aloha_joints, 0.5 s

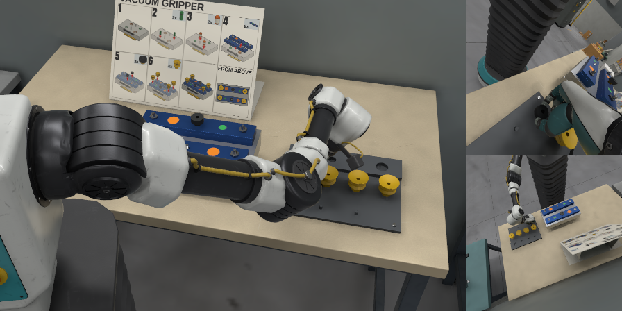R joints 19 50 58 80 -104 -114, 330 -524 28, 0 0 -100, -7 100 0, 14, tips 15 25 124, 15 65 126, 7 44 67, -10 40 60, -21 40 54. Torso joints 434. Base. Camera -501 -296 938, 73 -7 -68, -10 -99 -1
[0.325, 0.874, 1.020, 1.397, -1.809, -1.993, 0.15, 0.015, 0.025, 0.124, 0.015, 0.065, 0.126, 0.007, 0.044, 0.067, -0.010, 0.040, 0.060, -0.021, 0.040, 0.054, 0.434, 0.000, 0.000, 0.000]

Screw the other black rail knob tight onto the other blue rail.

[0.201, 1.039, 1.318, 1.645, -1.776, -1.737, 0.01, 0.016, 0.036, 0.121, 0.016, 0.053, 0.123, 0.007, 0.044, 0.064, -0.010, 0.042, 0.056, -0.022, 0.042, 0.051, 0.434, 0.000, 0.000, 0.000]
